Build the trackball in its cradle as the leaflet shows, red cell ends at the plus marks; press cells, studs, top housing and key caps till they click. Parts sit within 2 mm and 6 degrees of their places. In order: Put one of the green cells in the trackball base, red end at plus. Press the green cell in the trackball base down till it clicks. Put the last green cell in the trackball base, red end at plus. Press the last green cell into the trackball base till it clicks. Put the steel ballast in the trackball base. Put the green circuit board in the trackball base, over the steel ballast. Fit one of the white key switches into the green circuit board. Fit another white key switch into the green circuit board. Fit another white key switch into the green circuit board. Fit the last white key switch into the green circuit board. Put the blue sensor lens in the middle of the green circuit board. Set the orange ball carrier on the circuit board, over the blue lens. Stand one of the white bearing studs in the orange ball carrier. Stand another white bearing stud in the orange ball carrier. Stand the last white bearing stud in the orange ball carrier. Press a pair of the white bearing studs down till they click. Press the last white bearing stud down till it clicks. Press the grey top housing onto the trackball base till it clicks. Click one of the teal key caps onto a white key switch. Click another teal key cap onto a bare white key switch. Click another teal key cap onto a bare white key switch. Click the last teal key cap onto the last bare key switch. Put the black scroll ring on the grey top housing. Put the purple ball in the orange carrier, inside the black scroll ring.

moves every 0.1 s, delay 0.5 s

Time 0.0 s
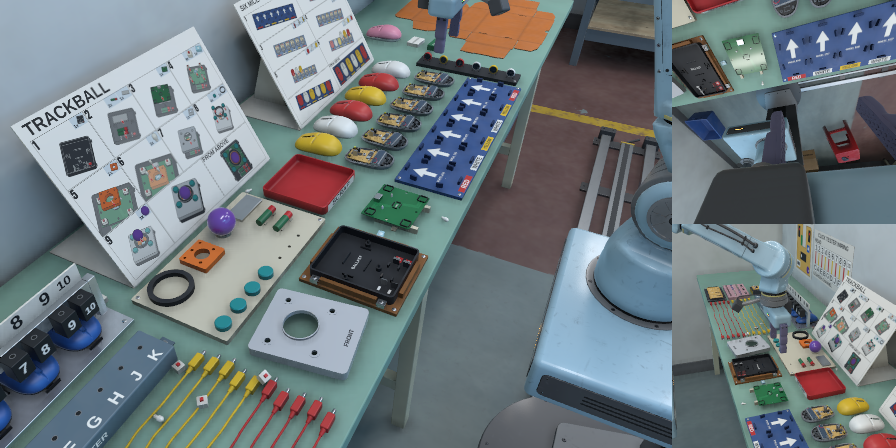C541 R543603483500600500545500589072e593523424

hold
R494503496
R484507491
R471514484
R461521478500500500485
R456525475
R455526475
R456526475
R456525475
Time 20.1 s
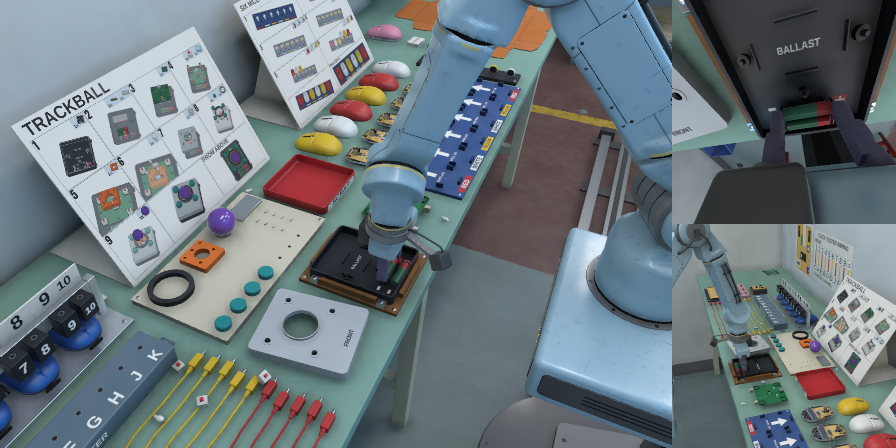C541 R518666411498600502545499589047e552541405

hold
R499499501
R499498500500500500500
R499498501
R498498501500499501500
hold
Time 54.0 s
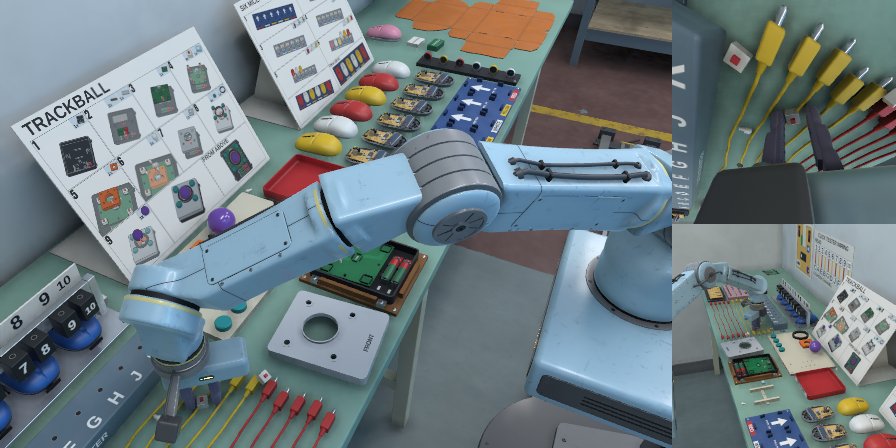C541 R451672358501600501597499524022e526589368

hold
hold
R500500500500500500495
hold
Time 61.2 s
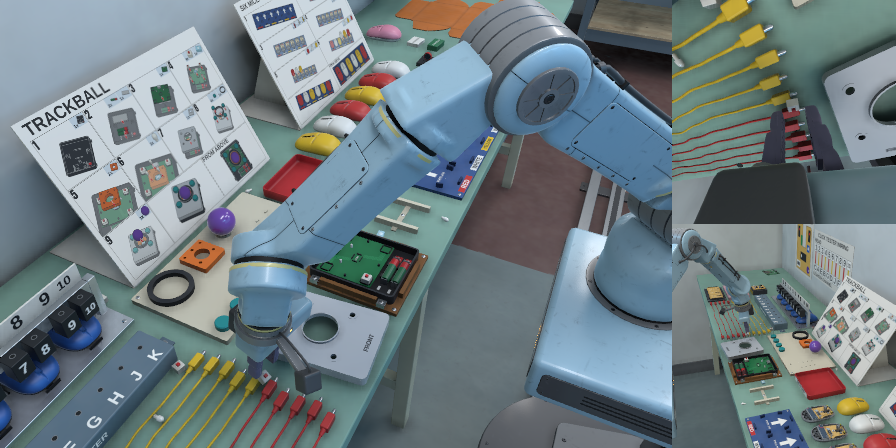C541 R472663365485599503559506580022e540559373

R500506501515501520500
R500509500510501514500
R500510498504500506500
R500508502
R501504502500500501487
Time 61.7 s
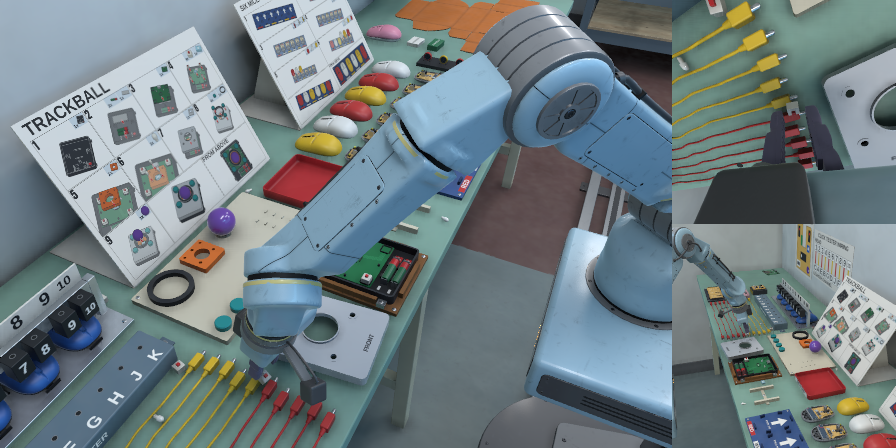C541 R472664365473596513559506581022e544559364

hold
hold
hold
hold
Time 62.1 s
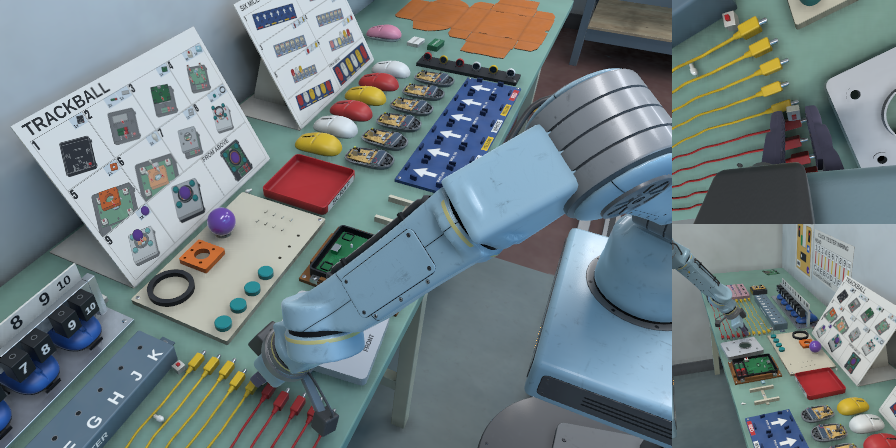C541 R472667365456586526558506581022e551564347

R500501500500500500495
hold
hold
R500498501
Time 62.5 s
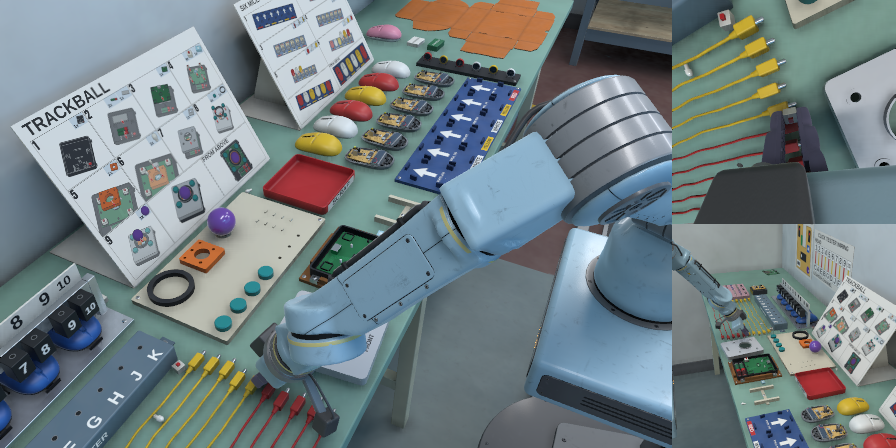C541 R472668365455586526558506581013e551565346

R503489504499502499500e502488509
R507480510497506499500e504479517
R517481525492514498500e504473527
R527488538488522496500
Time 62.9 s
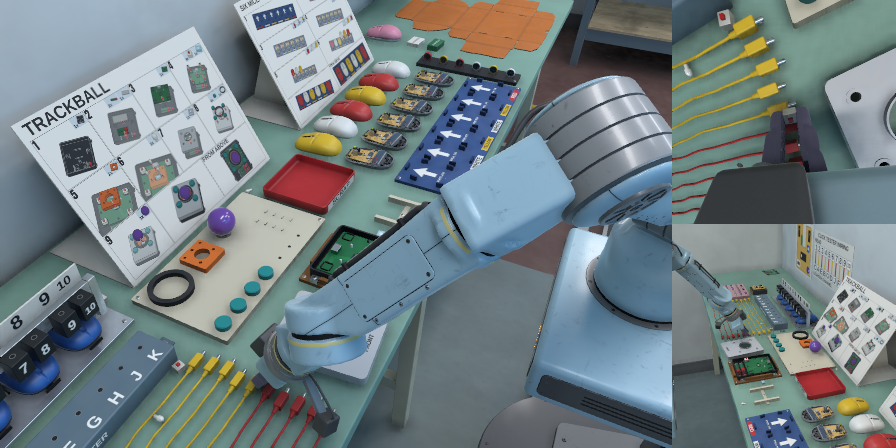C541 R472669365455586526558506581013e551565346

R533493546486526495500
R534497547486527494500
R534498548485528494500
R534498547485528494500
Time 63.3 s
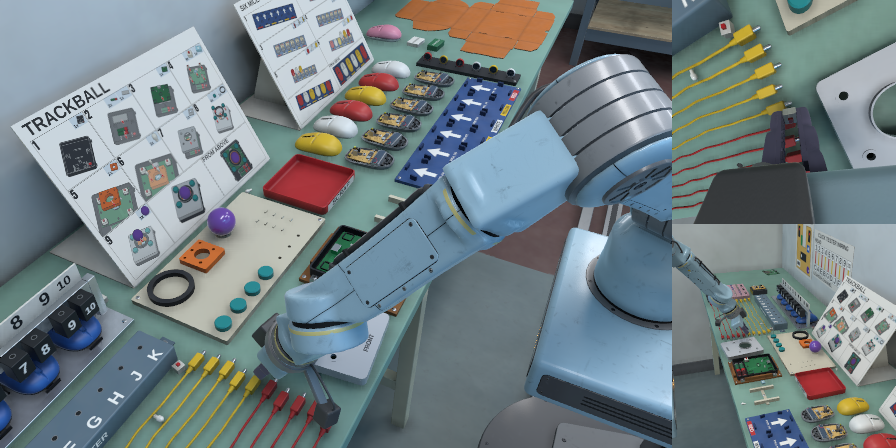C541 R474664367457586526562508578013e552560350

R534498546485527494500
R534498546485527495500
R534498547486528495500
R533498546486527494500
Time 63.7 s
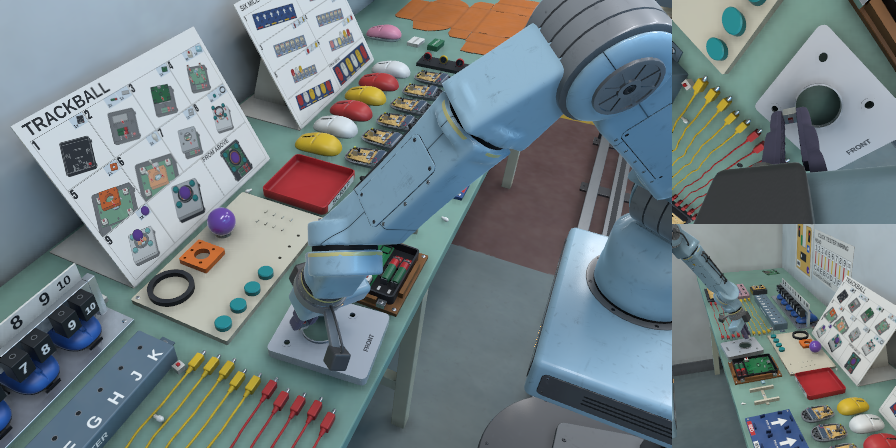C541 R487660385471593522586515549013e552549366

R532499546485527494500
R531501544486526495500
R523507532490519497500
R513513518494511498500
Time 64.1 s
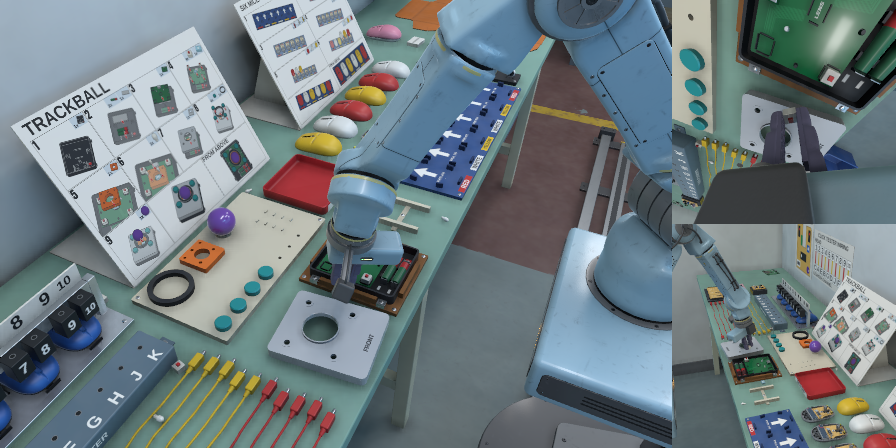C541 R501659405485599509599514506013e553541390

R505511507
R501506502
R500502500500500500500
hold
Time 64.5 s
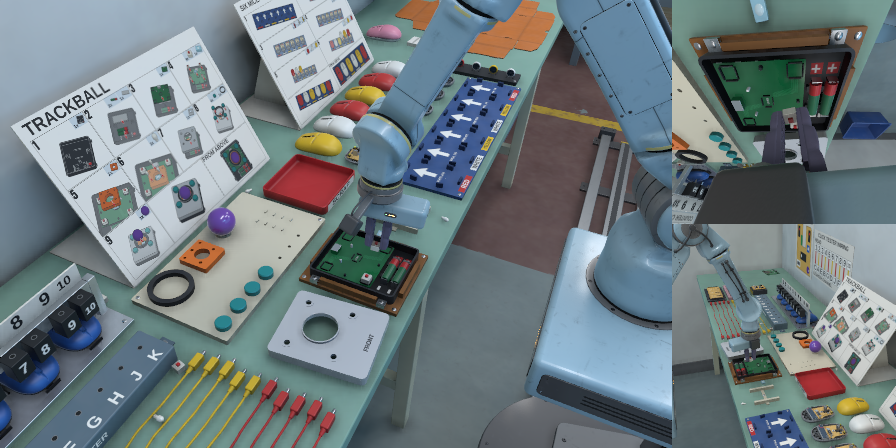C541 R515659425494599492593503465013e557538413

R500501500
hold
hold
hold
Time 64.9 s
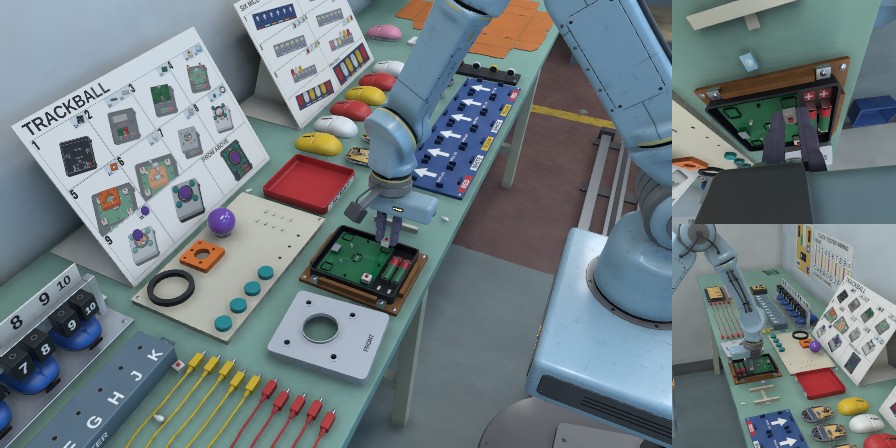C541 R519663429494599488590500456013e556540420

hold
R500501500
R500503501
R500504501
